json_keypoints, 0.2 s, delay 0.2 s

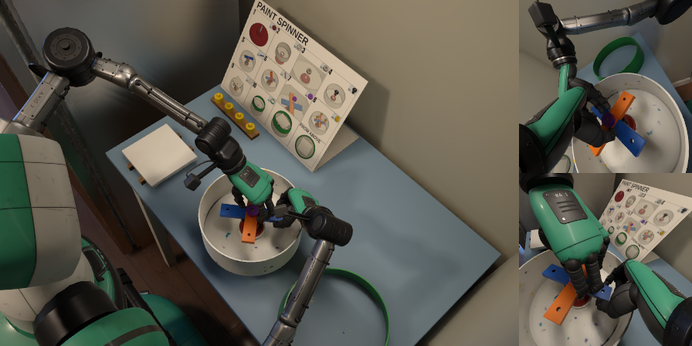R 490 -90 117, -33 33 -88, 70 71 1, 14, tips 15 26 124, 15 65 125, 7 45 63, -10 43 56, -22 42 50. L 445 -48 140, 1 2 -100, -29 96 2, 39, tips 15 -20 124, 24 -74 125, 6 -73 125, -10 -41 65, -22 -40 58. Base. Camera 131 -439 1096, 35 40 -85, 77 -64 1
{"right": {"points": [529.5, -129.5, 223.2, 478.2, -101.5, 117.0, 501.9, -77.6, 117.2], "thumb": [15.1, 26.3, 124.0], "index": [14.9, 65.4, 125.1], "middle": [6.8, 44.5, 63.0], "ring": [-10.0, 43.3, 55.8], "little": [-22.1, 41.5, 50.5]}, "left": {"points": [444.3, -50.2, 259.9, 436.4, -19.9, 140.4, 453.5, -75.9, 139.5], "thumb": [15.4, -20.0, 124.3], "index": [24.3, -73.7, 125.0], "middle": [6.3, -73.4, 124.8], "ring": [-9.9, -41.0, 65.2], "little": [-21.7, -39.7, 58.4]}, "base": [0.0, 0.0, 0.000]}

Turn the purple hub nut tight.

{"right": {"points": [529.3, -129.1, 220.5, 482.4, -96.7, 114.4, 496.8, -82.1, 114.5], "thumb": [15.8, 45.9, 118.3], "index": [18.1, 45.8, 118.9], "middle": [6.8, 44.6, 63.0], "ring": [-10.2, 42.7, 55.7], "little": [-21.8, 41.5, 50.4]}, "left": {"points": [444.5, -49.4, 260.1, 422.7, -29.3, 140.3, 467.8, -66.1, 140.0], "thumb": [15.6, -20.4, 124.8], "middle": [6.3, -72.6, 124.7], "ring": [-9.9, -39.9, 65.8], "little": [-21.5, -38.7, 59.7]}}
